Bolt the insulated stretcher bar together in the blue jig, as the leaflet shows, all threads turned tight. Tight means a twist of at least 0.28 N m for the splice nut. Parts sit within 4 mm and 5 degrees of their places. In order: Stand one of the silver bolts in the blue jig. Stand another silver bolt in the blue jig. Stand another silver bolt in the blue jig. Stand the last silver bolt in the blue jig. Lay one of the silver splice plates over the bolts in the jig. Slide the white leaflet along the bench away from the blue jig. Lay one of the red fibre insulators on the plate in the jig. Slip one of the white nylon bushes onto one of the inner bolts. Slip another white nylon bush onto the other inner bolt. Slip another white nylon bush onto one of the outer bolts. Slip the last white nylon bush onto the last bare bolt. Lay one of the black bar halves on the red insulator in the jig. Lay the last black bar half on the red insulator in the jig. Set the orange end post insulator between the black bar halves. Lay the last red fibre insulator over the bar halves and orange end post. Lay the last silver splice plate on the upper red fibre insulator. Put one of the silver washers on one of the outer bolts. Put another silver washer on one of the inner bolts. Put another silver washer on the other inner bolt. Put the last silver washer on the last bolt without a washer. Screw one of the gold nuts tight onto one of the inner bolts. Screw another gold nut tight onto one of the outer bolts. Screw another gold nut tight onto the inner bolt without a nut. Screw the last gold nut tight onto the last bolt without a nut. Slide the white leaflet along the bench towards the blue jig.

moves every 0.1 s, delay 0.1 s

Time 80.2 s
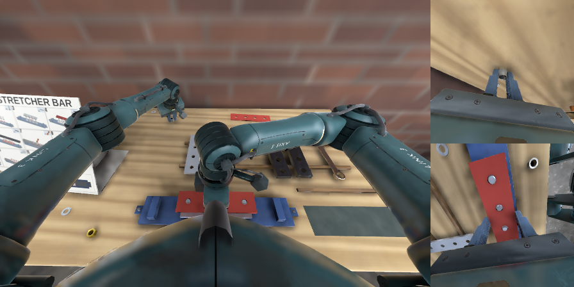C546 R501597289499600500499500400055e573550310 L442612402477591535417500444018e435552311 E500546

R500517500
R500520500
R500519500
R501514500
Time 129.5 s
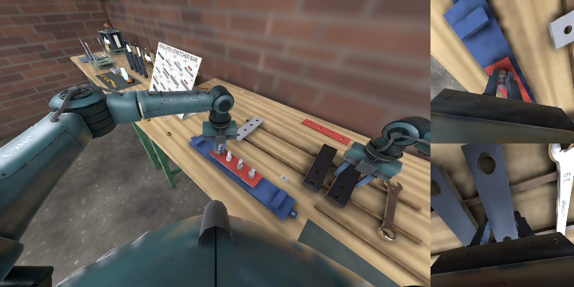C546 R613611315499600501566501425050e635541244 L503606342500600501600500507031e435543312 E500546

hold
hold
hold
R499487500 L500486500
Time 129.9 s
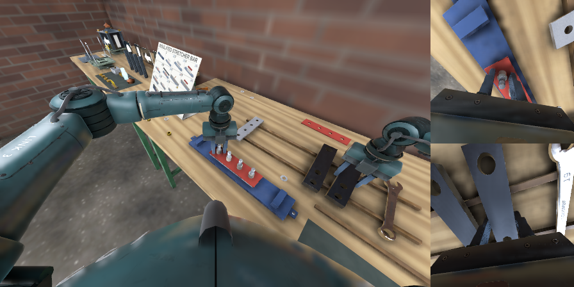C546 R613611316499600501566501425050e635541244 L503606342500600501600500507031e435543312 E500546

R498474501500499500500 L500472500
R492461505501496500500e499497498 L499462499e498478500
R483455507501493500500e499497508 L494460498e496476498
R471463512501488500500e498499519 L480466496
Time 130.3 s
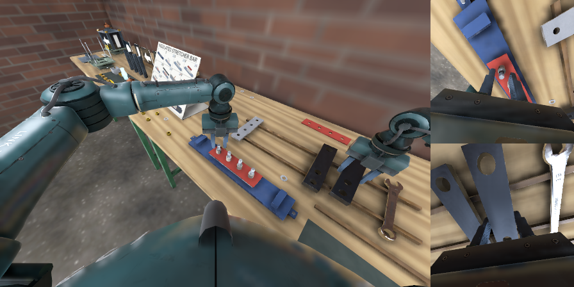C546 R610601316499600500569501428050e635540245 L502593342500600501600500507031e434534312 E500546

R462477516501484500500e495502528 L465478493
R457488517500482499500e493503534 L452489490
R456491517501482500500e490502536 L447496488
R457494517501482500500e488502536 L446500488
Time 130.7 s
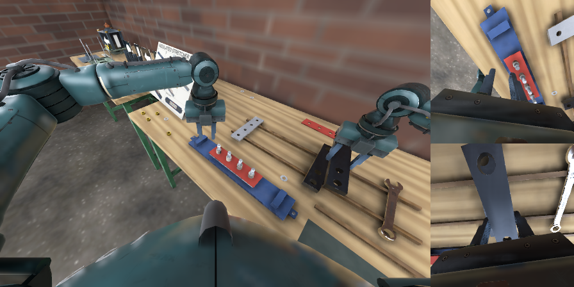C546 R594593322500600500585501447050e632542258 L487585339500600501600499507031e415531307 E500546

R457495517500482500500 L446501488
R458495516500483500500 L446501488
R457494516500482500500 L445501488
R457493516501482500500 L446501488
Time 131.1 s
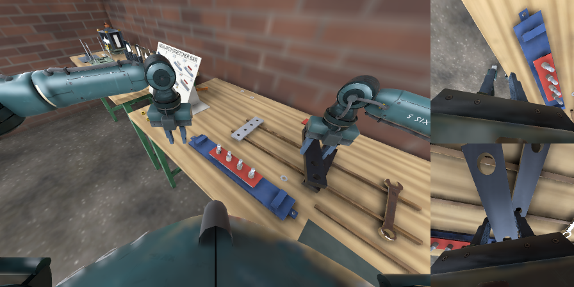C546 R573593330499600500597501475050e625543275 L460585333501600501600499507031e395533295 E500546

R456494517501482501500 L445501488e463501465
R457494517500482500500 L445500487e466499462
R458494516500483500500 L447500487
R457494516501483500500e470498530 L446500488
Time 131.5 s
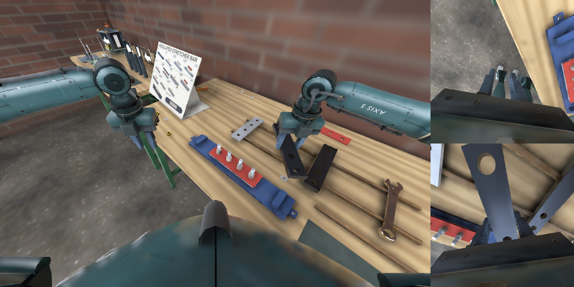C546 R555591337499600500600501502050e613544290 L437585327501600501600499507031e379533278 E500546

R457494516501482500500e467496529 L448500489
R458494516500482500500e465498527 L458501490
R457495516500482500500e465498524 L470501493
R458495517501482501500e462496523 L485500496
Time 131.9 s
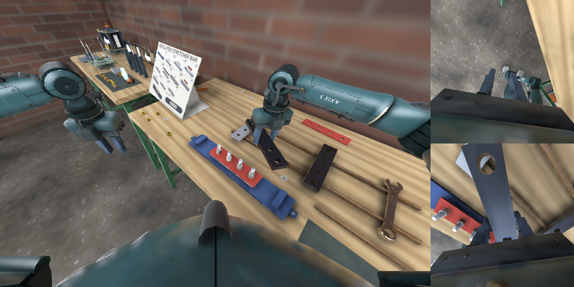C546 R536592345499600500595501530050e598544302 L418586323501600501600499507031e372535264 E500546

R458494517501482500500e461496520
R457493516500483500500e460495517
R458494515500483500500e458495515
R458494516501483500500e457496512
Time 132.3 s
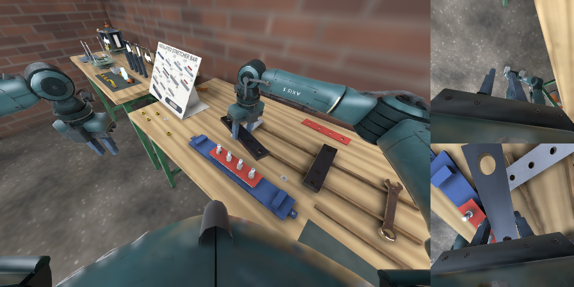C546 R519591351499600499586501552050e579543309 L417586322501600500600499507031e371535263 E500546

R460494516501483501500e458496509
R468494512501487501500e464495507
R478495509501491500500e475494503
R489495504500495500500e486497501
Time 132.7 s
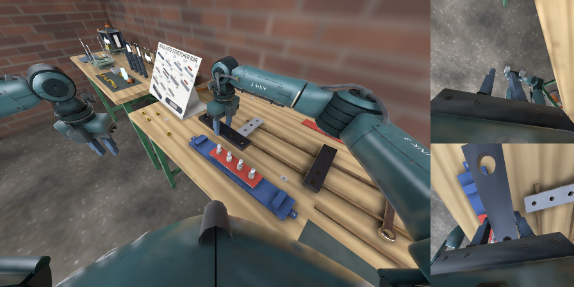C546 R504590357499600500572501570050e564541312 L417586322501600500600499507031e372535263 E500546

Re496498500
hold
hold
hold
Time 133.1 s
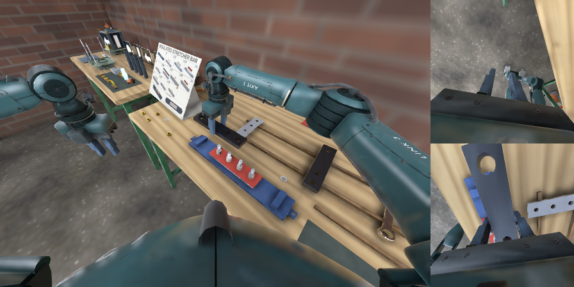C546 R502591357499600500570501572050e563543312 L417587322501600500600499507031e372535263 E500546

hold
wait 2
R500494499
L500499499
hold
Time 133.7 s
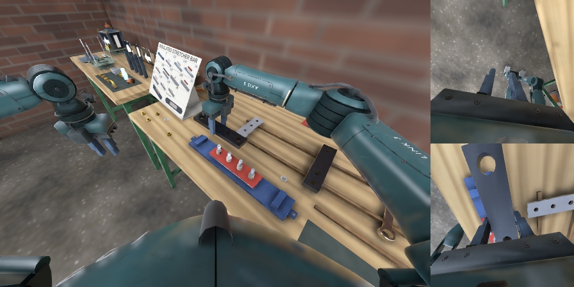C546 R502591357499600500570501572050e563542312 L417587322501600500600499507031e372535263 E500546

hold
hold
R493498492500500501500 Le500505500
R485500484499500502500
R482501481498500502500
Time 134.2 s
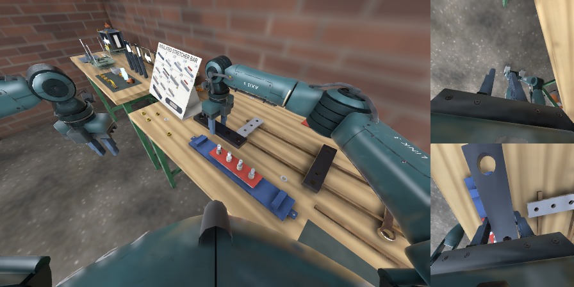C546 R499591354498600499570502572050e562543312 L417585322501600500600499507031e371535263 E500546

R485498484498500502500
R491499489
R496499495499500501500
R499506498498500502500
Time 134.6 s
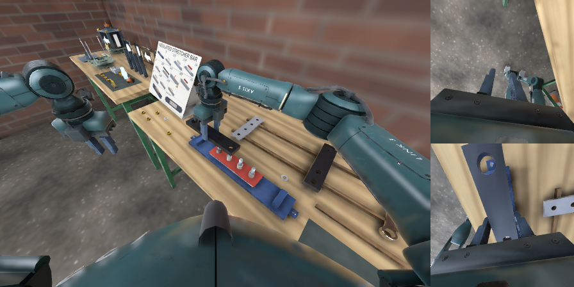C546 R495592349496600497570506571050e561544312 L417585322501600500600499507031e372535263 E500546

R500513500497500504500
R501515500497500503500
R500510500
R499504500
